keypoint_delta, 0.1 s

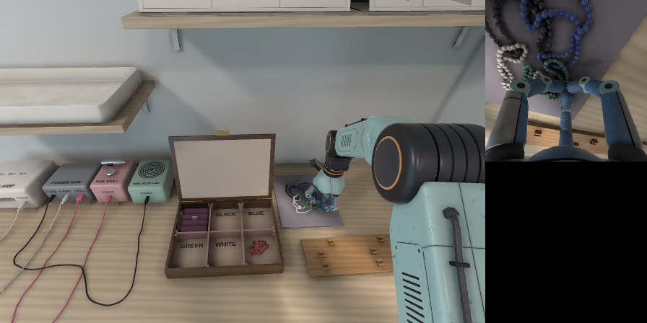R 271 616 518, 0 100 0, 99 0 -14, 7, tips 0 -13 134, 9 5 135, -10 6 134. Base. Head -8 39. Camera 1407, 0 64 77, 100 0 0

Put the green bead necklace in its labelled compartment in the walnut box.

R500501500508501499493501501t500508495i489493492m511495493 B500500500 E500499
